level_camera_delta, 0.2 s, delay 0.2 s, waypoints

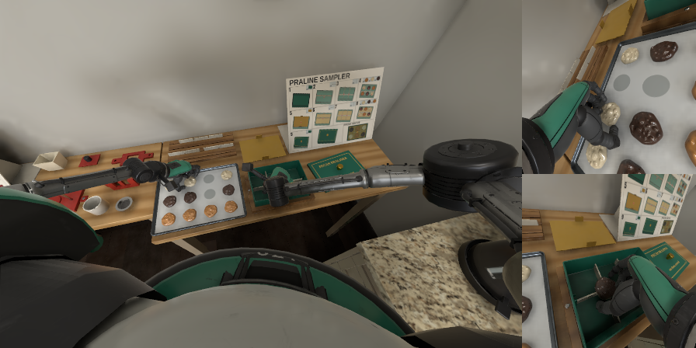R 33 570 340, -26 95 17, 53 0 85, 38, tips 15 10 125, 15 83 126, 6 43 74, -10 40 66, -21 39 59. L -287 604 371, -1 100 0, -53 0 -85, 35, tips 15 -12 111, 15 -81 112, 6 -43 74, -10 -40 66, -21 -39 59. Base. Head 8 56. Camera 610, 0 83 56, 100 0 0

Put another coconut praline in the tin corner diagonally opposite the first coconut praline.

R499500500500500498487t500507500i500491500m500500500r500500499l499500499 L500504500500500500488t501491495i501508495m500500498r500501500l501500499 B500500500
